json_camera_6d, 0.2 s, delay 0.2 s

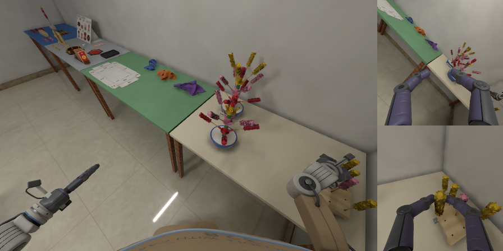R 613 163 590, 83 0 55, 40 69 -60, 17, tips 0 -17 145, 0 16 146. L -345 156 517, 44 -56 70, 68 -31 -67, 41, tips 0 29 146, 0 -29 147. Base. Head -6 49. Camera 764, 0 -66 -75
{"right": {"position": [0.613, 0.163, 0.590], "rotation": [0.383, -0.724, -0.574, 0.398, 0.690, -0.605], "gripper": 0.017, "thumb": [0.000, -0.017, 0.145], "index": [0.000, 0.016, 0.146]}, "left": {"position": [-0.345, 0.156, 0.517], "rotation": [-0.589, -0.771, -0.242, 0.677, -0.308, -0.668], "gripper": 0.041, "thumb": [0.000, 0.029, 0.146], "index": [0.000, -0.029, 0.147]}, "base": [0.000, 0.000, 0.000], "head": [-0.100, 0.849]}

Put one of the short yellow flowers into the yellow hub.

{"right": {"position": [0.565, 0.087, 0.594], "rotation": [0.223, -0.775, -0.591, 0.627, 0.578, -0.522], "gripper": 0.001, "thumb": [0.000, -0.009, 0.142], "index": [0.000, 0.005, 0.141]}, "left": {"position": [-0.345, 0.156, 0.517], "rotation": [-0.589, -0.771, -0.242, 0.677, -0.308, -0.669], "gripper": 0.041, "thumb": [0.000, 0.029, 0.146], "index": [0.000, -0.029, 0.147]}, "base": [0.000, 0.000, 0.000], "head": [-0.102, 0.850]}
